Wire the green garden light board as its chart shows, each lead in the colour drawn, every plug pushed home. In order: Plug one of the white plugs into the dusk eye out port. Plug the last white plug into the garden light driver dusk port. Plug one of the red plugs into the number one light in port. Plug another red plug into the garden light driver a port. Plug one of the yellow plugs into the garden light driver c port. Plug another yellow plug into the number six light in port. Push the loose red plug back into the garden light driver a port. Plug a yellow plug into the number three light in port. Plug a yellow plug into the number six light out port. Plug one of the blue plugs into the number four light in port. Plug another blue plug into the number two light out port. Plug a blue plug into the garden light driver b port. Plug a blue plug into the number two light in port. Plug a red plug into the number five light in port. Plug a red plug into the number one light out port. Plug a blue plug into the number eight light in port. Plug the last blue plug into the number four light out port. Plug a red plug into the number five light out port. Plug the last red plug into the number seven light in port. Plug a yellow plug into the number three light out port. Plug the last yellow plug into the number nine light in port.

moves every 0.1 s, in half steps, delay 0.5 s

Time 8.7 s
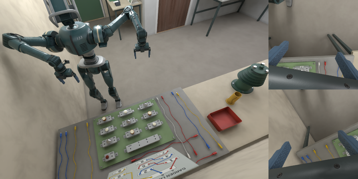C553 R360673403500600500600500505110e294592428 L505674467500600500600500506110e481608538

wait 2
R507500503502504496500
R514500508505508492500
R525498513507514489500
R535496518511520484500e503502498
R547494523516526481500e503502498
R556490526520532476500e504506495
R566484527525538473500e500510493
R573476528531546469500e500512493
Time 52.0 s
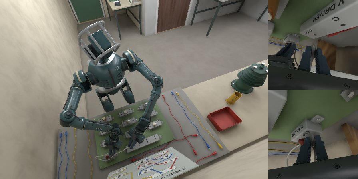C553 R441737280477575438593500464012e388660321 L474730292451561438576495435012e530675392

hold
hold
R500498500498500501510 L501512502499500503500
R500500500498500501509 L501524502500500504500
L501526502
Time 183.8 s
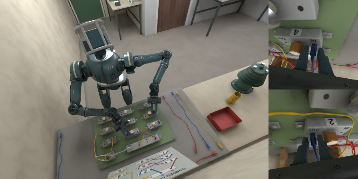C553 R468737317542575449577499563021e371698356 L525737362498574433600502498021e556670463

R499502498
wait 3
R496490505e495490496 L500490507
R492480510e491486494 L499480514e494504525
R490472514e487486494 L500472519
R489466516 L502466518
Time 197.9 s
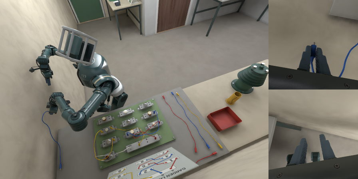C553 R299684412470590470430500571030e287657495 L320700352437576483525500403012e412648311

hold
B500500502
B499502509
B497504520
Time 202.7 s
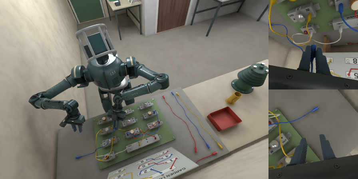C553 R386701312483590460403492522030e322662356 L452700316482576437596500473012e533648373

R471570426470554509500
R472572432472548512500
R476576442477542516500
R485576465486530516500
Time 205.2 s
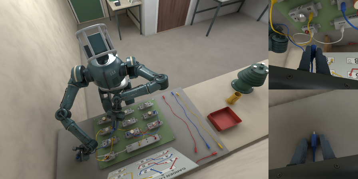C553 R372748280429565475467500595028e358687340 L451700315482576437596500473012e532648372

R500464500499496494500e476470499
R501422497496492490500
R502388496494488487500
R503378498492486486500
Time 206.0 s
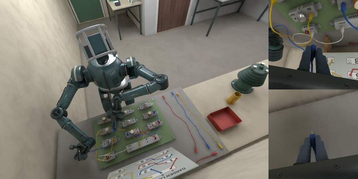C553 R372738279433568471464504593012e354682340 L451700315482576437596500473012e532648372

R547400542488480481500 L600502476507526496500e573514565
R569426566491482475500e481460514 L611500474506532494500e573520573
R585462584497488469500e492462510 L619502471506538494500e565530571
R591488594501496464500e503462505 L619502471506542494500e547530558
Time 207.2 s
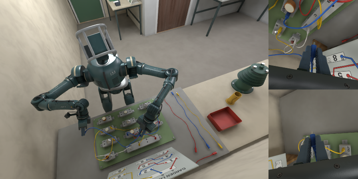C553 R404691309482585450464541584012e339653347 L497702304459582459571500429012e553658394

R616500509492542465500 L498548501
R618498500488544465500
R616500497488544465500
R613500494489544467500
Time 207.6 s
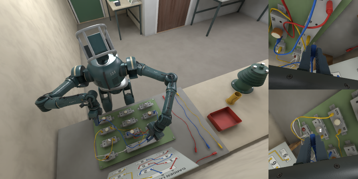C553 R425692324496589455501545589012e350649343 L506722303451582471551500414012e553668392

R612502492492546468500e607504514
R613508494492546468500e607506521
R609528494491542466500
R599554493493538462500
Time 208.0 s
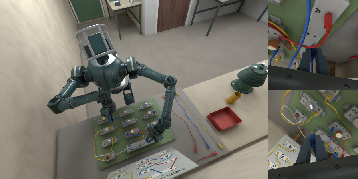C553 R449692325503586450540545580012e371650339 L506730303450582472549500413012e552673390

R571586494495534458500
R545606496497528457500 L500500500
R522612498499522461500
R508610498500516465500
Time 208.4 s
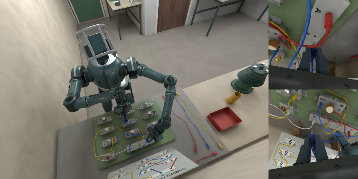C553 R473693324505582443572536559012e393651341 L506730303450582472549500413012e552673390

R502596499500508477500
R500578500502504487500
R500546500
hold
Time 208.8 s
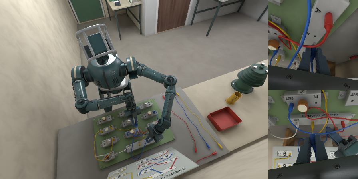C553 R486708324512578439590517540012e405663344 L506730303450582472549500413012e552673390

hold
hold
hold
hold
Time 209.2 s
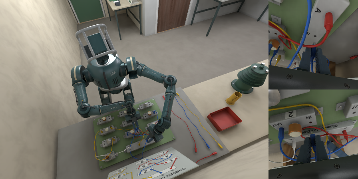C553 R487730323522576438595500533012e402677343 L506730303450582472549500413012e552673390

R500498500
L499500498
hold
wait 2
R497510495497500502500 L502514503495502510500
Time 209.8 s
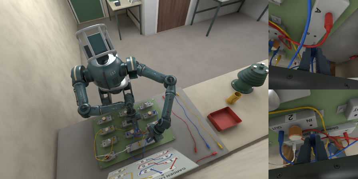C553 R487730323522576438594500533012e402679343 L506730303450582472549500413012e552673390

R493518493495500503500 L503526505490502518500
R496522493 L505526504491500515500
R497518499 L501514502
R496510505 L500510500500500500500
R494504513 L503512501
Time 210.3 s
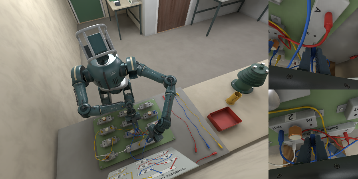C553 R487730323521576438594500533012e402679343 L506730302450582472549500413012e552673390

R493500519 L501510502502500499500
R492500521
R494500513
R499502503
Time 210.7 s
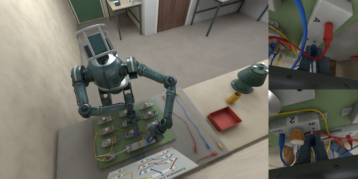C553 R486734322520575436594502533012e402680343 L506734303443575468549500413012e553677393

R507502489
R512500478
R514498484
R511500495e509496504
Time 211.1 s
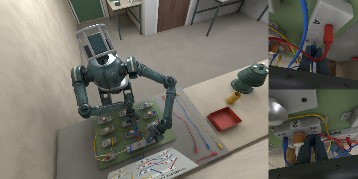C553 R485734325521574436594502533012e401681343 L506735303443576468549500413012e553678393

Re508494502
R502502499
R501508502
R501510502503500501500
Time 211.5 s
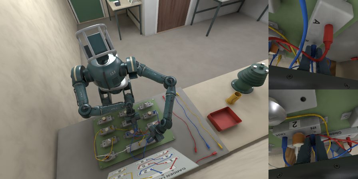C553 R486734324520575436594502533012e402681343 L506735303443576468549500413012e553678393

hold
R498506501
hold
hold
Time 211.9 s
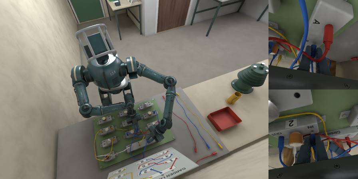C553 R487735324520574436594502533012e403681343 L506735303443576468549500413012e553678393

R499512503 L504512502502500496500
R498518504504500502500 L504518502504500495500
R498524504507500503500 L504524502504500495500
R499528506 L507528503504500495500
L507528503
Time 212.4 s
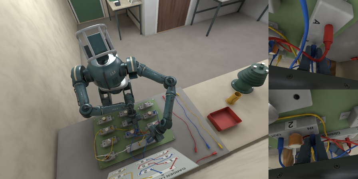C553 R487735323521575437594502533012e403681343 L506735303443576468549500413012e553678393

R499520506507500503500
hold
hold
R499506503501500502500 L504508502502500499500
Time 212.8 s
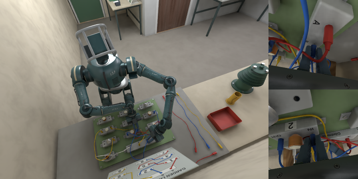C553 R487736323521575437594502533012e403682344 L506736303444576468549500413012e553678392

R500498500498500501500 L501498502499500503500
R500496500 L500496500
hold
hold
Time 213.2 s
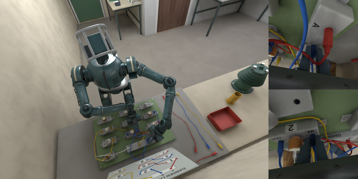C553 R487737324520575437595501532012e403683344 L506737303444576468549500413012e553679392

R500496500499500498510 L501496502500500500510
R500496500497500499509 L501496502500500500509
hold
L500502500
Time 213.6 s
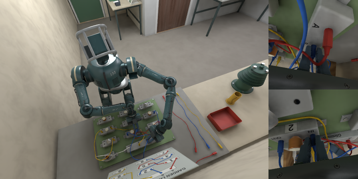C553 R487737324520575437595502532012e403682344 L506737303443576468549500413012e553679393

hold
hold
hold
hold
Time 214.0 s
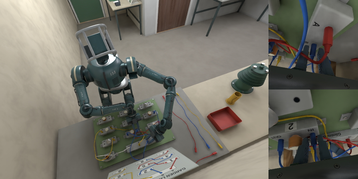C553 R487737323520574436595502532021e403682344 L506736303443576468549500413021e553679393

R500492507 L507492503
R497480514 L510482505e506486510
R494472518 L514472508e509480515
R493466516 L517466508
R493444516e497470495 L518440510
R494418518504500500506e493454493 L517410508495504496509
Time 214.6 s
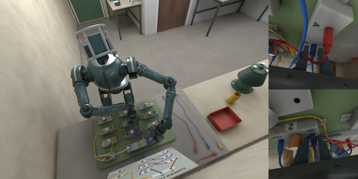C553 R487737324520574436595502532021e403682344 L506737303443576469549500413021e553679393

R494412520523504491500e485460491 L516408507477516479500
R494420525544508484500 L515426502460528461500
R493430523559512482500 L517440501453536451500
R493440523562514483500 L521450504454538448500
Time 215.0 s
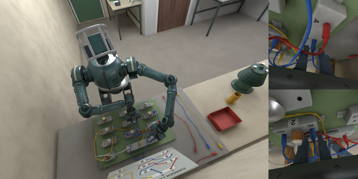C553 R486730327520574436595502533021e403680343 L510730305443576468549500413021e555676395

R491444520564516486500 L525458506458538444500
R487444520562514490500 L529464508462538441500
R479444515555512494500 L532470513465538439500
R476450510545510496500 L536476516469538439500
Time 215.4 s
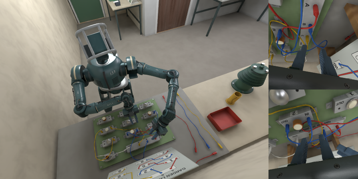C553 R485715331523582448595492529027e399672341 L513714306450578462538481410030e557668400

R484468505527508498500 L539484518475538436500
R494488501 L540490520478536434500
L544496522481536432500
L545500524486534431500
